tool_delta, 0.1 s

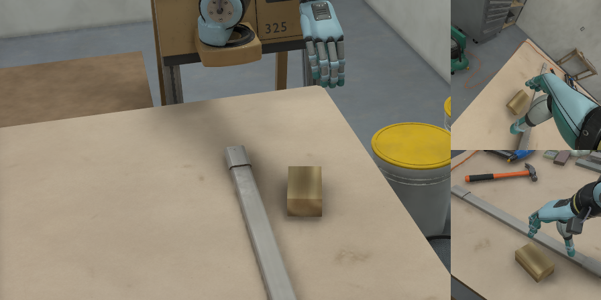R 175 657 1367, 0 100 0, 20 0 -98, 96, tips 15 -9 124, 21 102 125, 4 102 125, -12 102 122, -28 101 104. Camera 906, -3 52 85, 100 6 0

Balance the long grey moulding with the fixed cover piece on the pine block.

R481521511500501489481t500511500i500490500m500490500r500490500l500495503
